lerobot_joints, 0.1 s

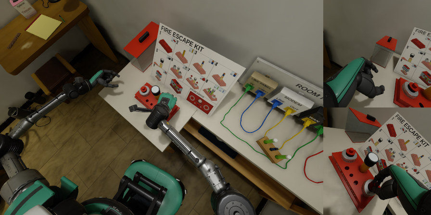R joints 104 22 -89 92 59 -72 65, 584 38 93, 2 3 -100, 98 19 2, 7, tips 15 37 124, 23 58 125, 7 59 125, -10 43 56, -22 42 51. L joints 101 84 -99 100 98 -21 53, 607 344 98, 35 -71 -62, -90 -43 -1, 28, tips 15 -17 124, 15 -76 125, 6 -43 74, -10 -40 66, -21 -39 59. Torso joints 194. Base. Camera 401 -132 754, 24 26 -94, 44 -89 -13
{"right_j1.pos": 103.7, "right_j2.pos": 21.7, "right_j3.pos": -89.3, "right_j4.pos": 92.3, "right_j5.pos": 59.4, "right_j6.pos": -72.1, "right_j7.pos": 65.4, "right_grip.pos": 7, "right_thumb_x.pos": 14.7, "right_thumb_y.pos": 37.0, "right_thumb_z.pos": 123.9, "right_index_x.pos": 23.5, "right_index_y.pos": 58.2, "right_index_z.pos": 125.0, "right_middle_x.pos": 6.6, "right_middle_y.pos": 58.8, "right_middle_z.pos": 124.8, "right_ring_x.pos": -9.7, "right_ring_y.pos": 43.1, "right_ring_z.pos": 56.0, "right_little_x.pos": -21.8, "right_little_y.pos": 41.7, "right_little_z.pos": 50.9, "left_j1.pos": 100.9, "left_j2.pos": 84.0, "left_j3.pos": -98.8, "left_j4.pos": 100.4, "left_j5.pos": 98.1, "left_j6.pos": -21.0, "left_j7.pos": 53.2, "left_grip.pos": 29, "left_thumb_x.pos": 15.0, "left_thumb_y.pos": -17.2, "left_thumb_z.pos": 124.2, "left_index_x.pos": 15.0, "left_index_y.pos": -76.2, "left_index_z.pos": 125.2, "left_middle_x.pos": 6.3, "left_middle_y.pos": -43.4, "left_middle_z.pos": 74.3, "left_ring_x.pos": -9.8, "left_ring_y.pos": -40.0, "left_ring_z.pos": 66.4, "left_little_x.pos": -21.0, "left_little_y.pos": -39.1, "left_little_z.pos": 59.5, "t1.pos": 194.5, "forward.pos": 0.0, "left.pos": 0.0, "turn_left.pos": 0.0}

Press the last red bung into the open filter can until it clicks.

{"right_j1.pos": 102.8, "right_j2.pos": 21.1, "right_j3.pos": -89.7, "right_j4.pos": 91.0, "right_j5.pos": 59.8, "right_j6.pos": -71.5, "right_j7.pos": 64.8, "right_grip.pos": 0, "right_thumb_x.pos": 19.6, "right_thumb_y.pos": 70.7, "right_thumb_z.pos": 107.0, "right_index_x.pos": 20.0, "right_index_y.pos": 41.0, "right_index_z.pos": 117.3, "right_middle_x.pos": 5.6, "right_middle_y.pos": 44.8, "right_middle_z.pos": 117.7, "right_ring_x.pos": -9.9, "right_ring_y.pos": 42.6, "right_ring_z.pos": 55.8, "right_little_x.pos": -21.4, "right_little_y.pos": 41.7, "right_little_z.pos": 50.9, "left_j1.pos": 100.9, "left_j2.pos": 83.8, "left_j3.pos": -98.7, "left_j4.pos": 99.9, "left_j5.pos": 98.6, "left_j6.pos": -21.0, "left_j7.pos": 52.8, "left_grip.pos": 29, "left_thumb_x.pos": 15.1, "left_thumb_y.pos": -17.7, "left_thumb_z.pos": 124.3, "left_index_x.pos": 15.0, "left_index_y.pos": -76.9, "left_index_z.pos": 125.4, "left_middle_x.pos": 6.2, "left_middle_y.pos": -43.7, "left_middle_z.pos": 74.8, "left_ring_x.pos": -9.8, "left_ring_y.pos": -39.3, "left_ring_z.pos": 66.2, "left_little_x.pos": -20.7, "left_little_y.pos": -39.1, "left_little_z.pos": 59.5, "t1.pos": 194.0, "forward.pos": 0.0, "left.pos": 0.0, "turn_left.pos": 0.0}
